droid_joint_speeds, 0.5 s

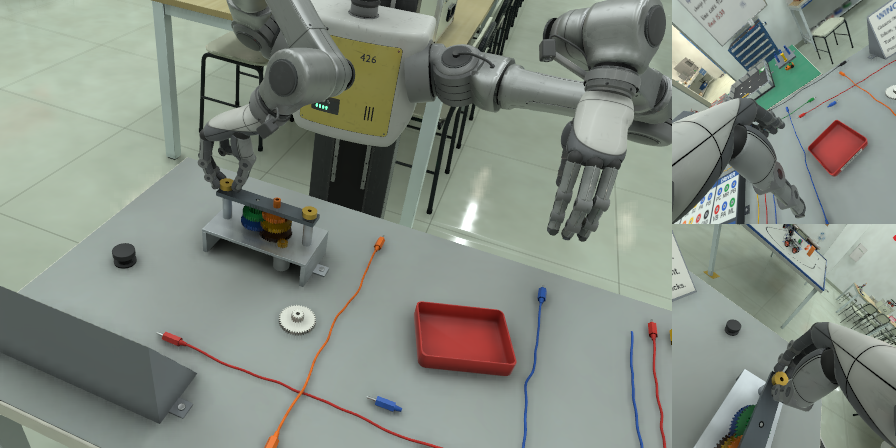R joints 139 26 -125 97 134 -87 159, 581 -84 125, 0 0 -100, -10 -99 0, 16, tips 16 34 134, 26 66 135, 7 66 135, -11 43 67. L joints 66 85 -28 112 84 -92 43, 601 413 245, 0 0 -100, -100 0 0, 104, tips 9 10 133, 25 -112 135, 6 -113 135, -11 -113 131. Torso joints 494. Camera 1286 244 648, -78 -15 -61, -27 96 11

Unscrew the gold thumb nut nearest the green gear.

[0.08, 0.56, -0.02, 0.88, -1.35, 0.82, -0.98, 1.00, 0.001, 0.011, -0.005, 0.000, -0.003, -0.001, -0.001, -0.005, -0.002, 0.000, 0.002, -0.006, 0.01, -0.01, 0.00, -0.01, 0.00, -0.01, -0.01, 0.00, 0.000, 0.000, 0.000, 0.000, 0.000, 0.000, 0.000, 0.000, 0.000, 0.000, 0.000, 0.000, -0.004]
